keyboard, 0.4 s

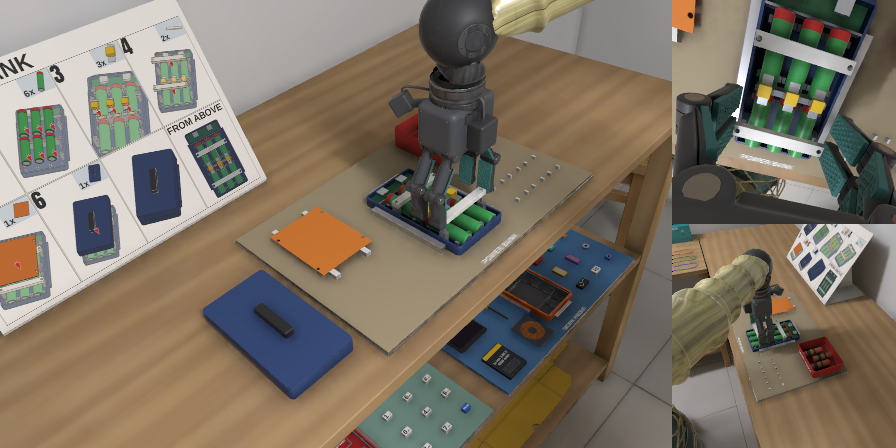R 108 502 640, 0 100 0, 73 0 69, 86. Camera 556, -6 64 77, 100 9 0

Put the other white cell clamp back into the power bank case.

> d1 f1 s1 x4
